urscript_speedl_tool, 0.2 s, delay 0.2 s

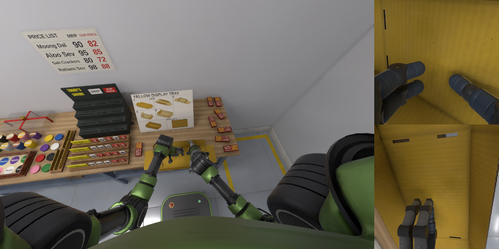R 20 848 292, -19 96 19, 6 21 -98, 126, tips 0 -96 132, 12 95 134, -12 95 133. L -54 915 327, 55 83 9, -82 56 -11, 26, tips 0 22 145, 12 -21 147, -12 -21 147. Base. Camera 945, 0 85 53, 100 0 0

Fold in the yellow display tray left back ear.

speedl(in_tool([0.007, -0.008, 0.050, -0.04, -0.03, -0.01]), a=5) # right
rq_move(0) # right
set_thumb([0.000, 0.038, 0.028]) # right
set_index([0.000, -0.049, 0.033]) # right
set_middle([0.000, -0.049, 0.031]) # right
speedl(in_tool([0.000, 0.000, 0.000, 0.00, 0.00, 0.00]), a=5) # left
rq_move(147) # left
set_thumb([0.000, 0.000, 0.000]) # left
set_index([0.000, 0.000, 0.000]) # left
set_middle([0.000, 0.000, 0.000]) # left
set_base([0.000, 0.000, 0.00])
